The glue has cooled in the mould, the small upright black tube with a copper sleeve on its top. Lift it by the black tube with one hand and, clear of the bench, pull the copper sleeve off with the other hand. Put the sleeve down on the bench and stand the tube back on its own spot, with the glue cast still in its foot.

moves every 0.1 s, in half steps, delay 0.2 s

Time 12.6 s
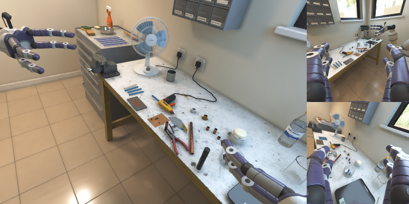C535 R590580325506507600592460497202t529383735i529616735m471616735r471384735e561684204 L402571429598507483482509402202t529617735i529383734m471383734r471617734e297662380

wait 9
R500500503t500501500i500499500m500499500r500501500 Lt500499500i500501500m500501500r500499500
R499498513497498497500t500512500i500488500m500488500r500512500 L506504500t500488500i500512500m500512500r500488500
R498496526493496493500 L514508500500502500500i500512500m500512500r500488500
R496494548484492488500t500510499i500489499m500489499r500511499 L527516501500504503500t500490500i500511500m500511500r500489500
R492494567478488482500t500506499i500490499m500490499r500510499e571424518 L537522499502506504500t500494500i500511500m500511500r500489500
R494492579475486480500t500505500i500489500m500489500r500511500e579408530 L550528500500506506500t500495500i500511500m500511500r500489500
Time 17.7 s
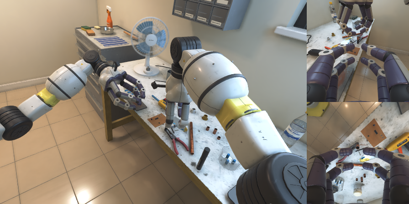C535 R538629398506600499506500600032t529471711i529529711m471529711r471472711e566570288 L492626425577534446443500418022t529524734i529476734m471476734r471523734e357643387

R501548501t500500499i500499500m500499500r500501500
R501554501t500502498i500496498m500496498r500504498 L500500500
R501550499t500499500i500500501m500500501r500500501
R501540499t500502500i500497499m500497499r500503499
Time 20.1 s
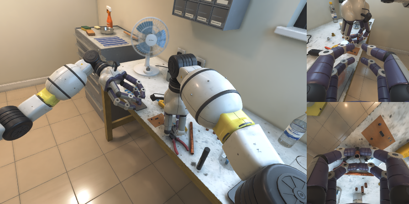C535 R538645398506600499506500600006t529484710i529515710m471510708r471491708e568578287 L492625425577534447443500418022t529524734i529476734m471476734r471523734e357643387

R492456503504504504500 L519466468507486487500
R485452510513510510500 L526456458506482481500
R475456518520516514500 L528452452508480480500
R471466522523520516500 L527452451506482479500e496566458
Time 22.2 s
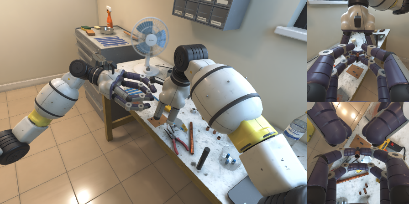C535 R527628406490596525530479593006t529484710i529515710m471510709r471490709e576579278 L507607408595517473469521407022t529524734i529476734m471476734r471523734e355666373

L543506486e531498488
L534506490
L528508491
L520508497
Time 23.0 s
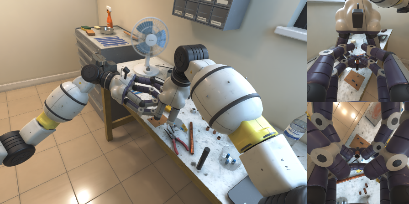C535 R528628406490596526530478593006t529484710i529515710m471510709r471490709e576579278 L520609404595517473469521407018t529521734i529478735m471478735r471521734e364664370

L503502500t500495500i500505500m500505500r500496500
Lt500495500i500505500m500500499r500501500
Lt500495500i500505500m500499499r500501500
Lt500495500i500505500
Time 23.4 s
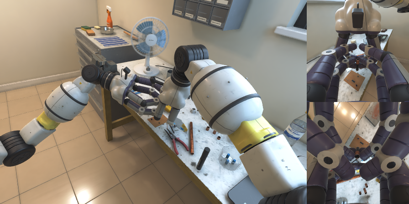C535 R528628406490596526530478593006t529484710i529515710m471510709r471490709e576579278 L520609404595518473469521407005t529515734i529484735m471482735r471519735e364664370

Lt500499500i500501500m500500501r500499500
Lt500495497i500509495m500510496r500490496
Lt500486493i500522489m500523490r500477490
L501500499t500483491i500526486m500528487r500472487
L501498499t500489495i500517492m500519492r500481492
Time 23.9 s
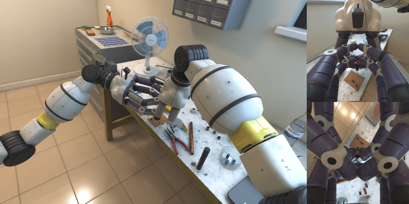C535 R528628406490596526530478593006t529484710i529515710m471510709r471490709e576579278 L520609404595518473469521407000t529511734i529488734m471482734r471519734e364664370

Lt500496497i500508496m500510496r500490496
L503496497t500502500i500499500m500502500r500498500
L503496497t500502500
L503494497i500499500m500503499
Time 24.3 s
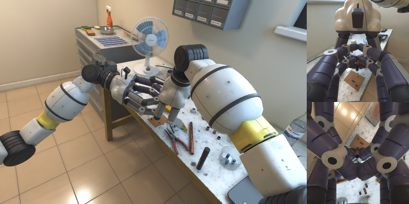C535 R527628406490596526530478593006t529484710i529515710m471510709r471490709e576579278 L520609404595518473469521407000t529510733i529490733m471483734r471517734e364664370

Lr500497499
L503494497t500490496i500514494m500517493r500483493
L503494497t500480490i500528485m500532485r500469485
L503492497t500478488i500532482m500536482r500464482
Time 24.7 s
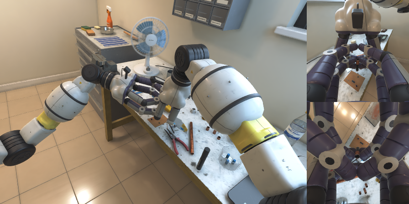C535 R528628406489596526530478593006t529484710i529515710m471510709r471490709e576579278 L520609404595518473469521407000t529512733i529488733m471482734r471518734e364664370

L501494499t500485492i500523488m500528487r500472487
L501494499t500491496i500515493m500520492r500480492
L503490497t500498498i500506497m500512495r500488495
L503488497t500503501i500498501m500504499r500496499
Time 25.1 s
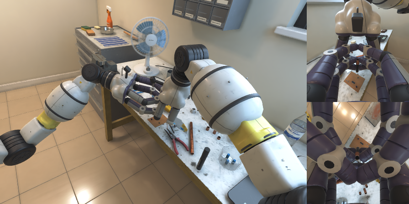C535 R527628406490596526530478593006t529484710i529515710m471510709r471490709e576579278 L521607403595518473469521407000t529510732i529491732m471483734r471517734e365663371

L501488496t500504500i500495501m500502499r500498499
L501488496m500503499
L503490497t500498498i500503498m500510496r500491496
L501492499t500485494i500520491m500525489r500476489
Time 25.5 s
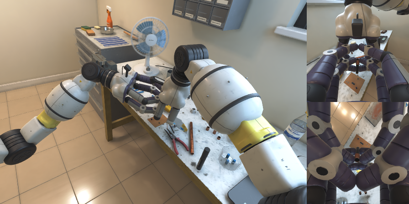C535 R527628406490596526530478593006t529484710i529515710m471510709r471490709e576579278 L521606402595518473469521407000t529513733i529489733m471482734r471518734e365662371

L501494499t500476488i500533482m500538480r500463481
Lt500479490i500529484m500536482r500464482
Lt500486493i500521489m500528487r500472487
Lt500492496i500512494m500520492r500480492
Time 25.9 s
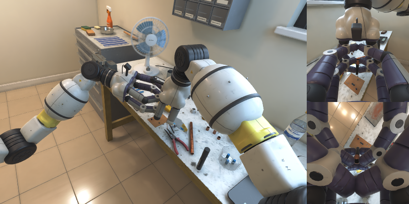C535 R527628406489596526530479593006t529484710i529515710m471510709r471490709e576579278 L521604402595517473470521407000t529511731i529491731m471483733r471517733e365662371

Lt500498498i500504498m500512495r500488495
Lt500504501i500496502m500504499r500496499
Lt500505502i500493503m500502500r500498500
Lm500503499
Lt500496498i500503498m500511495r500489496
Lt500483493i500520490m500526488r500474488
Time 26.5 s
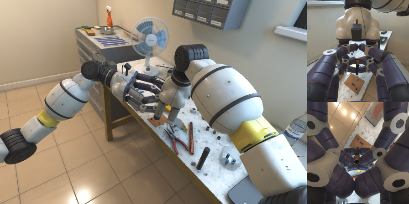C535 R527628406489596526530479593006t529484710i529515710m471510709r471490709e576579278 L521604402595517473470521407000t529515732i529490732m471482734r471518734e365662371

Lt500474487i500534481m500539479r500461479
Lt500479490i500528485m500536482r500464482
Lt500486493i500520490m500528487r500472487
Lt500492496i500512494m500520491r500480491
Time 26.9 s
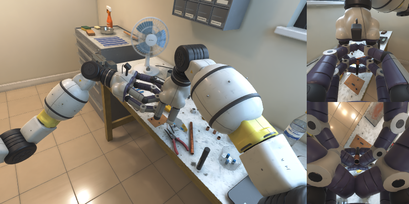C535 R527628406489596525530479593006t529484710i529515710m471510709r471490709e576579278 L521604402595517473470521407000t529511731i529491731m471483733r471517733e365662371

Lt500498499i500504499m500512496r500488496
Lt500504501i500495502m500504499r500496499
Lt500505502i500493503m500502500r500498500
Lt500504501r500497499
Lt500495498i500505498m500512495r500487495
Lt500482492i500521489m500527487r500473487
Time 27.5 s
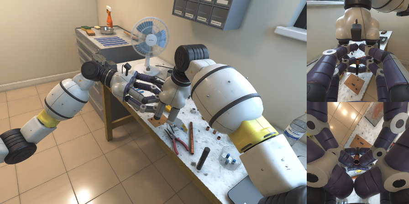C535 R527628406489596525530479593006t529484710i529515710m471510709r471490709e576579278 L521604402595517473470521407001t529515733i529489732m471482734r471518735e365662371

Lt500473487i500534481m500540479r500461479
Lt500480491i500527486m500535483r500466483
Lt500487494i500518491m500527488r500474488
Lt500494496i500510495m500519492r500481492
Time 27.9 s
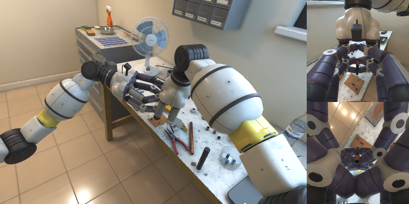C535 R527628406489596525530479593006t529484710i529515710m471510709r471490709e576579278 L521604402595517473470521407000t529510731i529491731m471484733r471517733e365662371

Lt500500499i500502499m500511496r500489496
Lt500505501i500494502m500503499r500497499
Lt500505502i500493503m500502500r500498500
Lm500503499r500497499
Lt500492497i500508497m500516494r500484494
Lt500480491i500524487m500530485r500470485
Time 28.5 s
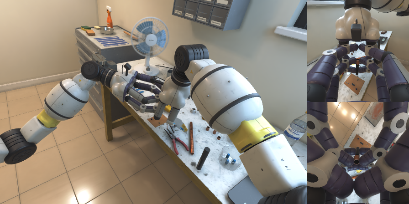C535 R527628406489596525530479593006t529484710i529515710m471510709r471490709e576579278 L521604402595517473470521407000t529515732i529489732m471482734r471518734e365662371

Lt500474487i500533481m500539479r500461479
Lt500482492i500525487m500533484r500467484
Lt500488495i500517492m500525489r500475489
Lt500495497i500509496m500517493r500483493
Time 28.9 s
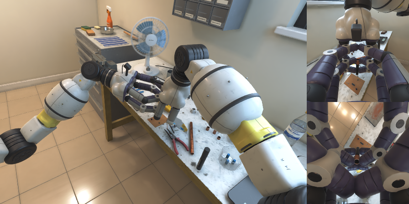C535 R527628406489596525530479593006t529484710i529515710m471510709r471490709e576579278 L521604402595517473470521407000t529511731i529492730m471484733r471517733e365662371

Lt500501500i500501500m500509497r500491497
Lt500506502i500493503m500502500r500498500
Lm500502499
Lt500503501m500503499r500497499
Lt500491496i500508496m500516493r500484493
Lt500480491i500524488m500530486r500470486
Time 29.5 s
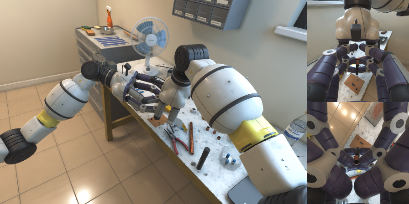C535 R527628406489596525530479593006t529484710i529515710m471510709r471490709e576579278 L521604402595517473470521407002t529517733i529489732m471482734r471518735e365662371

Lt500474487i500533481m500539479r500461479
Lt500480490i500527485m500535482r500465482
Lt500487493i500519490m500527487r500473487
Lt500493497i500511495m500519492r500481492
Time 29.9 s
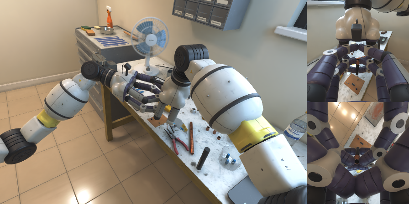C535 R527628406489596525530479593006t529484710i529515710m471510709r471490709e576579278 L521604402595517473470521407000t529511731i529492731m471483733r471517733e365662371

Lt500499499i500503499m500512496r500489496
Lt500505501i500494502m500503499r500497499
Lt500505502i500493503m500502500r500498500
Lm500503499r500497499
Lt500493497i500506497m500514494r500486494
Lt500481491i500523488m500529486r500471486
Lt500474487i500533481m500539479r500461479
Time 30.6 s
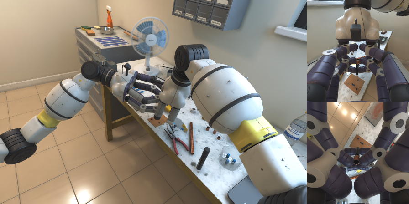C535 R527628406489596525530479593006t529484710i529515710m471510709r471490709e576579278 L521604402595517473470521407003t529517733i529488732m471482734r471519734e365662371

Lt500481492i500526487m500533484r500466484
Lt500488495i500517492m500526489r500474489
Lt500494497i500509496m500518493r500482493
Lt500500499i500501500m500510497r500490497
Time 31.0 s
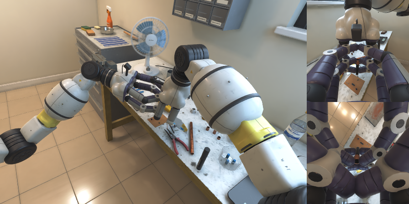C535 R527628406489596525530479593006t529484710i529515710m471510709r471490709e576579278 L521604402595517473470521407000t529511731i529491731m471483733r471517733e365662371

Lt500506502i500493503m500502500r500498500
hold
Lm500503499r500497499
Lt500493497i500507497m500514494r500486494
Lt500481491i500523488m500529486r500471486
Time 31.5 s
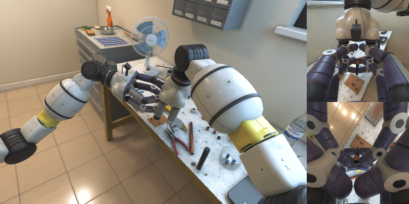C535 R527628406489596525530479593006t529484710i529515710m471510709r471490709e576579278 L521604402595517473470521407002t529516733i529489732m471482735r471518735e365662371

Lt500473487i500534481m500539479r500461479
Lt500480491i500526486m500534483r500466483
Lt500487494i500518491m500526488r500474488
Lt500494497i500510495m500519492r500481492
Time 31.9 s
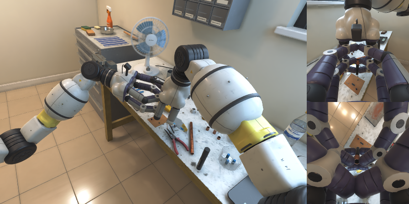C535 R527628406489596525530479593006t529484710i529515710m471510709r471490709e576579278 L521604402595517473470521407000t529511731i529491731m471483733r471517733e365662371

Lt500500499i500502499m500511496r500489496
Lt500505502i500493503m500503500r500497500
Lt500505502i500493503m500502500r500498500
Lm500503499r500497499
Lt500493497i500507497m500514494r500486494
Lt500481491i500523488m500529486r500471486
Lt500474487i500534481m500539479r500461479
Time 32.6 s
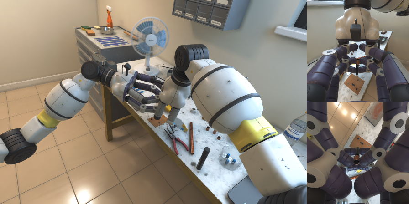C535 R527628406489596525530479593006t529484710i529515710m471510709r471490709e576579278 L521604402595517473470521407002t529516733i529488732m471482735r471518735e365662371

Lt500481491i500526486m500534483r500466483
Lt500488494i500517491m500526488r500474488
Lt500494498i500509496m500518493r500482493
Lt500500499i500501500m500510497r500490497
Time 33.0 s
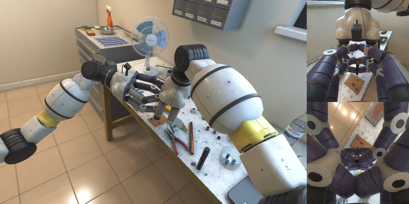C535 R527628406489596525530479593006t529484710i529515710m471510709r471490709e576579278 L521604402595517473470521407000t529511731i529491731m471483734r471517733e365662371

Lt500506502i500493503m500502500r500498500
hold
Lm500503499r500497499
Rt500517489i500475485 Lt500492497i500507497m500514494r500486494
Lt500481491i500523488m500529486r500471486
Lt500474487i500533481m500539479r500461479
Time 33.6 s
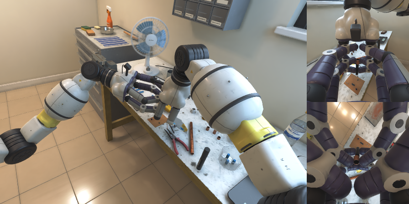C535 R527628406489596525530479593006t529484710i529515710m471510709r471490709e576579278 L521604402595517473470521407003t529517733i529488732m471482735r471518735e365662371

Lt500481491i500526486m500534483r500466483
Lt500488495i500517492m500526489r500474489
Lt500494498i500509496m500518493r500482493
Lt500500499i500501500m500510497r500490497
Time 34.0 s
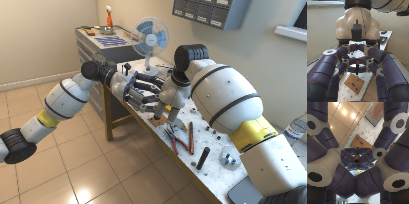C535 R527628406489596525530479593006t529484710i529515710m471510709r471490709e576579278 L521604402595517473470521407000t529511731i529492731m471483734r471517734e365662371

Lt500505502i500493503m500502500r500498500
Li500493503m500502499r500498499
Lt500503501
Lt500493497i500507497m500514494r500486494
Lt500481491i500523488m500529486r500471486
Lt500474488i500534481m500539480r500461480
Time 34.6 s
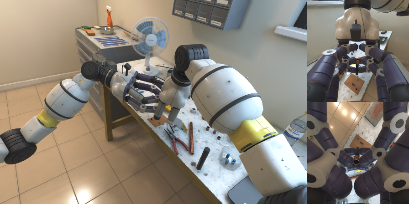C535 R527628406489596525530479593006t529484710i529515710m471510709r471490709e576579278 L521604402595517473470521407002t529516733i529488732m471482734r471519734e365662371

Lt500480491i500527485m500535483r500465483
Lt500487494i500519490m500527488r500473488
Lt500493497i500511495m500519492r500481492
Lt500499499i500503499m500512496r500489496
Lt500505501i500495502m500503499r500497499
Lt500506501i500493502m500502499r500498499
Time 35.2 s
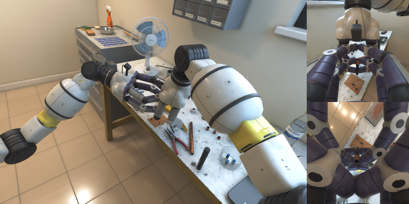C535 R527628406489596525530479593006t529484710i529515710m471510709r471490709e576579278 L521604402595517473470521407000t529511731i529491731m471483734r471517733e365662371

Lt500504501r500497499
Lt500496499i500502499m500510496r500490496
Lt500484494i500518491m500525489r500476489
Lt500474489i500532483m500538481r500462481
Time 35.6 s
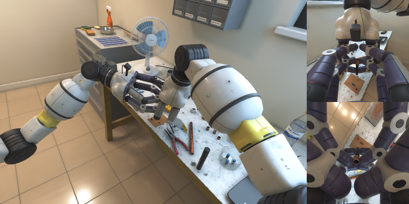C535 R527628406489596525530479593006t529484710i529515710m471510709r471490709e576579278 L521604402595517473470521407003t529517732i529488732m471482734r471518734e365662371

Lt500479490i500528485m500536482r500464482
Lt500486493i500520490m500528487r500472487
Lt500493496i500512495m500520492r500480492
Lt500499499i500504499m500512496r500488496
Lt500504501i500495502m500504499r500496499
Lt500505501i500493503m500502499r500498499
Lt500504501r500497499
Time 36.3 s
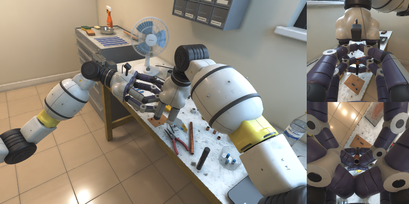C535 R527628406489596525530479593006t529484710i529515710m471510709r471490709e576579278 L521604402595517473470521407000t529512731i529491731m471483734r471517734e365662371

Lt500501501i500496502
Lt500488496i500513494m500519492r500481492
Lt500477490i500528485m500533484r500467484
Lt500475488i500533482m500539480r500461480
